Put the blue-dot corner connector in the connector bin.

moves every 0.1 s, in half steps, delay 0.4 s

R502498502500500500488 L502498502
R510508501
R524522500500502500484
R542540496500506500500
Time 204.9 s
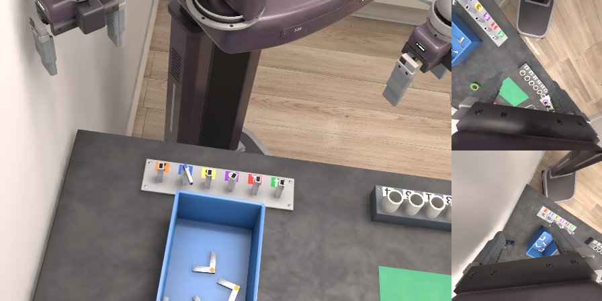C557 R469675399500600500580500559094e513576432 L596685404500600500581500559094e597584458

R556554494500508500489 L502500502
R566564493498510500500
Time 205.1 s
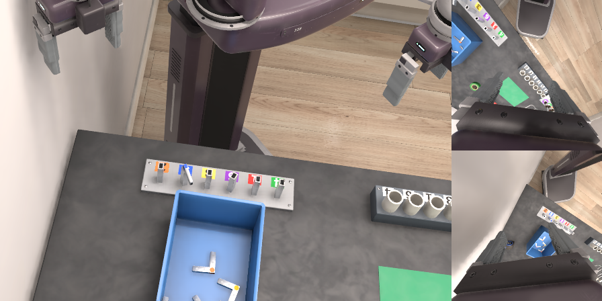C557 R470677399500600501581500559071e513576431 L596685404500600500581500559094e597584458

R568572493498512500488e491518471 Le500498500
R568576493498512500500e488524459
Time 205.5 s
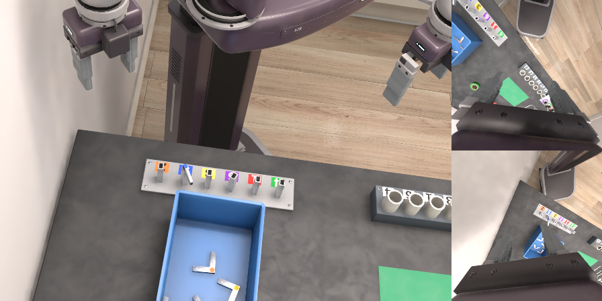C557 R481688397500600501584500555059e512577428 L597685404500600500581500559094e597584458

R560582494498514498489e486548427 Le500498500
R558582494498514498500e496558426 Le500498500
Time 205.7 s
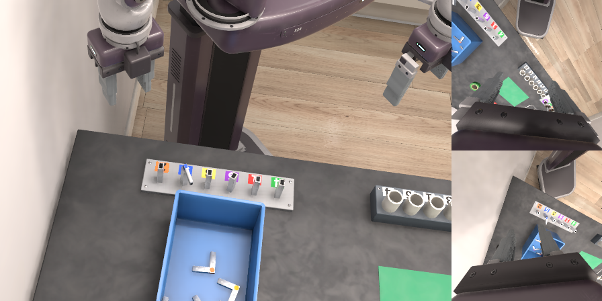C557 R488697396499600501586500551047e510580423 L597685404500600500581500559094e597584458

R554584496498514500500
R548584497498512500500e505574411 Le500498500
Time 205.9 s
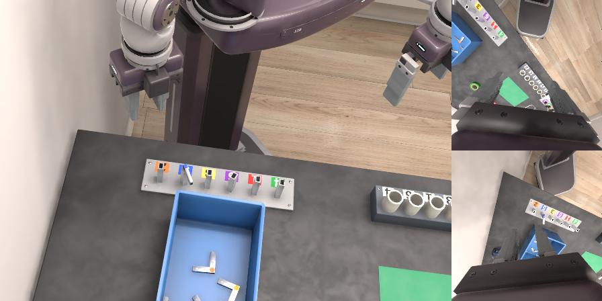C557 R495706395499600501589500545035e508584416 L597685404500600500581500559094e597584458

R540580496500510500500
R532566495498508498500
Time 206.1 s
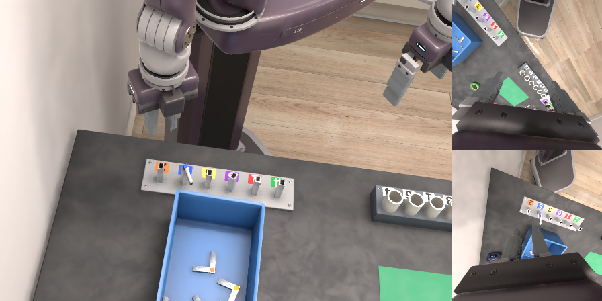C557 R501716394500600500591500540024e508590407 L597685404500600500581500559094e597584458

R522552502
R512530503498502500500
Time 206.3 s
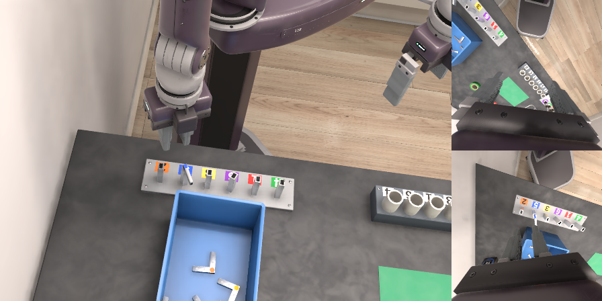C557 R507728393500600501594500535024e508599396 L597685403500600500581500559094e597584458

R504510502
hold
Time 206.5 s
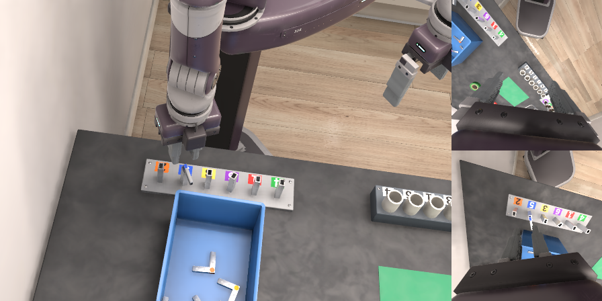C557 R510734392500600501594500533024e510607389 L597685403500600500581500559094e597584457

hold
hold
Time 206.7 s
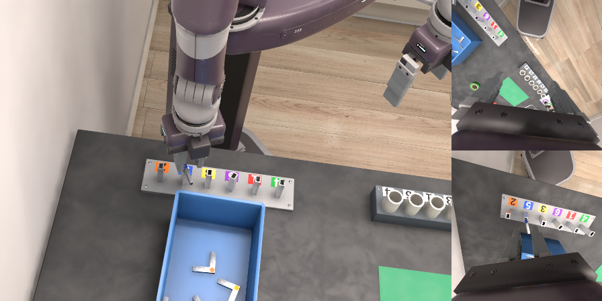C557 R511738392500600501595500532024e511611386 L597685403500600500581500559094e597584457

hold
R500498504
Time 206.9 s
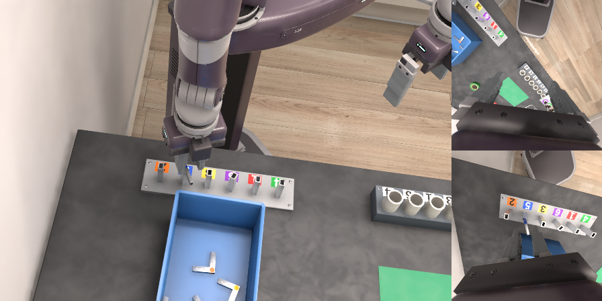C557 R511738392500600500595500532024e511611386 L597685404500600500581500559094e597584457

R500496504
hold
hold
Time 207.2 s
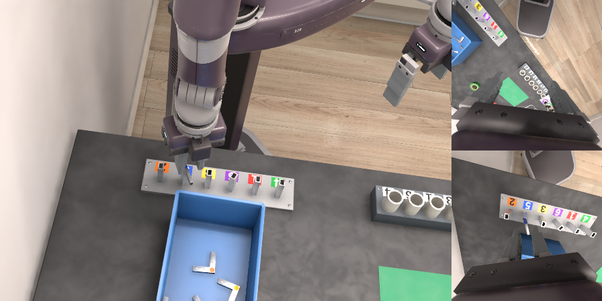C557 R511738393500600500595500532024e511611386 L597685403500600500581500559094e597584457

R502500502
R504510498
R505520493500498500500
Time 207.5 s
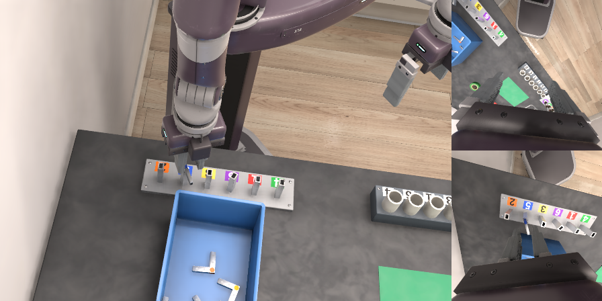C557 R511738393500600500595500532024e511611387 L597685404500600500581500559094e597584457

R503528494
R502530498500498500500
R502524502
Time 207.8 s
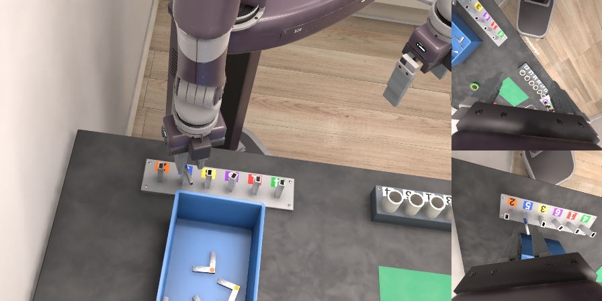C557 R512739392500600500595500532024e511612386 L597685404500600500581500559094e597584457

R500514504
R500506504
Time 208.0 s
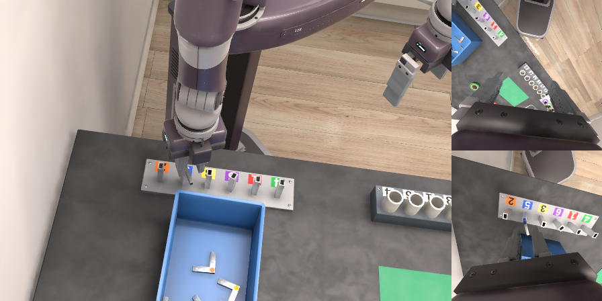C557 R512741391500600500594500533024e511616383 L597685404500600500581500559094e597584457

hold
hold
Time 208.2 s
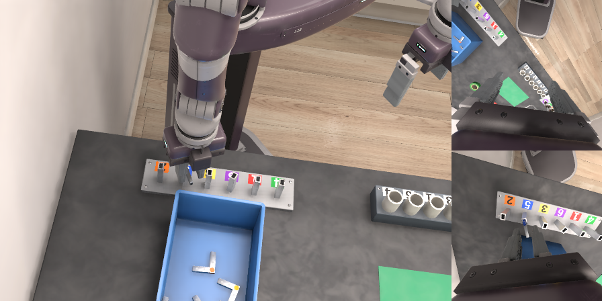C557 R512745391500600501594500533024e511619382 L597685403500600500581500559094e597584457

R500498502498500500476
hold
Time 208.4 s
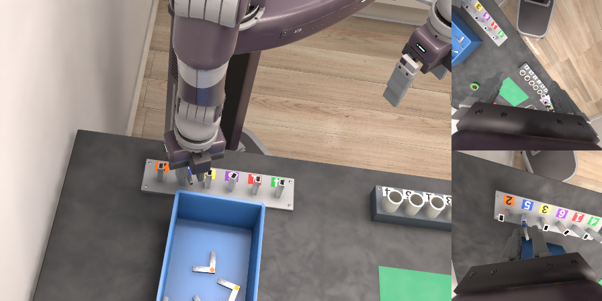C557 R512746391500600501594500534024e511620381 L597685403500600500581500559094e597584457

hold
hold
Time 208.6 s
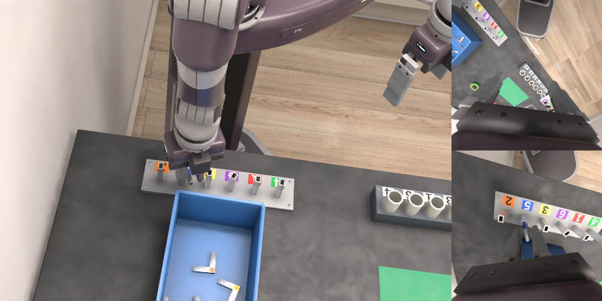C557 R512746391500600500594500534024e511620381 L597685404500600500581500559094e597584457

hold
hold
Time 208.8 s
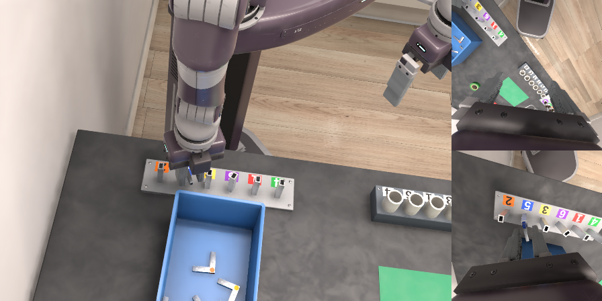C557 R512746391500600500594500533008e511620381 L597685404500600500581500559094e597584457

R502484504
R500470502
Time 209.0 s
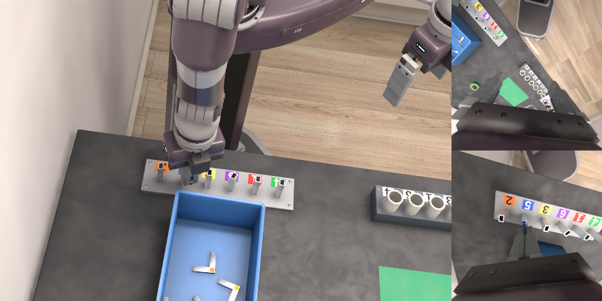C557 R512746391500600499594500534005e511620381 L597685404500600500581500559094e597584457

R500462502
R500456502
R502444500
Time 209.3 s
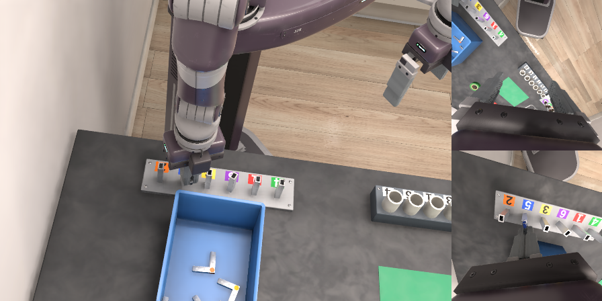C557 R512745391500600499594501534005e511619382 L597685403500600500581500559094e597584457

R503432494
R507430467e515434533 Le498500500
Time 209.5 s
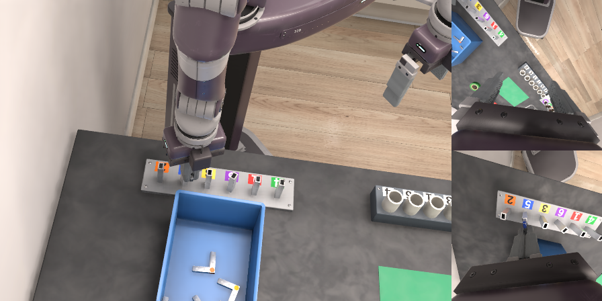C557 R512740391500600500594500534005e511614384 L597685404500600500581500559094e597584457

R512436438e521448526
R516464420
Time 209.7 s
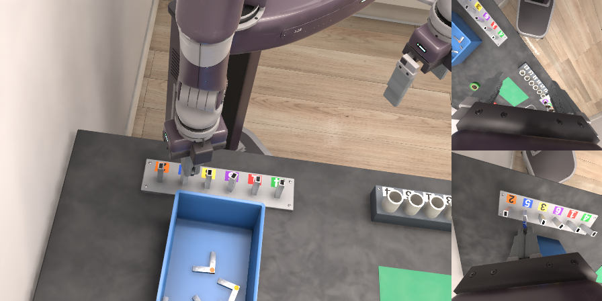C557 R512735391500600499594501534005e512608388 L597685404500600500581500559094e597584457

R515492412
R515508428500500498500
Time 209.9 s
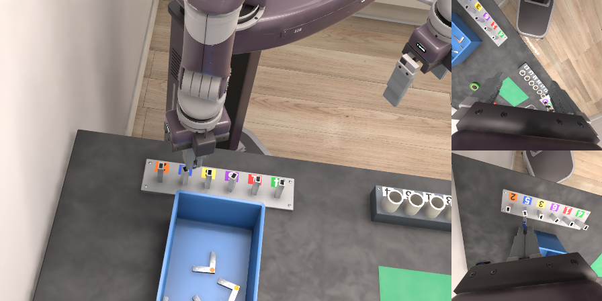C557 R513725386500600499594500534005e514600392 L597685404500600500581500559094e597584457

R511512453
R505508475
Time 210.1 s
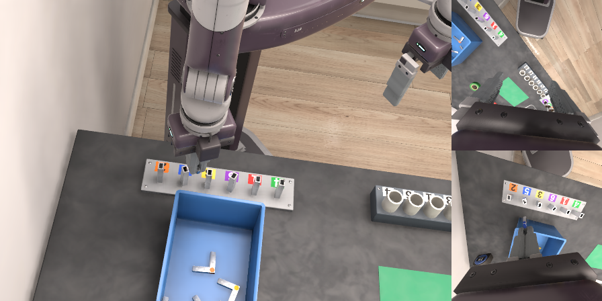C557 R514722376499600500594501534005e517597393 L597685404500600500581500559094e597584457

hold
L501498506
